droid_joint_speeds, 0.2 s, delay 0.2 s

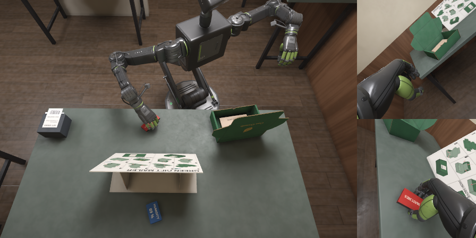R joints 109 122 -99 117 100 -68 -25, 277 -492 795, 0 1 -100, 95 32 1, 41, tips 15 15 124, 21 71 125, 4 72 125, -13 72 121, -27 69 110. L joints 87 95 -61 125 113 -54 -8, 383 284 955, 26 -22 -94, -72 61 -34, 31, tips 15 -24 124, 21 -70 125, 4 -70 125, -13 -70 121, -27 -72 109. Torso joints 227. Base. Camera 769 -614 1763, -39 24 -89, 51 86 1

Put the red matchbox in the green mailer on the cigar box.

[-0.03, -0.10, 0.44, -0.02, 0.16, -0.34, 0.15, 0.73, 0.000, 0.000, 0.000, 0.000, 0.000, 0.000, 0.000, 0.000, 0.000, 0.000, 0.000, 0.000, 0.000, 0.000, 0.000, 0.00, 0.01, 0.00, 0.00, 0.01, 0.00, -0.01, 0.68, 0.000, 0.000, 0.000, 0.000, 0.000, 0.000, 0.000, 0.000, 0.000, 0.000, 0.000, 0.000, 0.000, 0.000, 0.000, 0.000, 0.000, 0.000, 0.00]
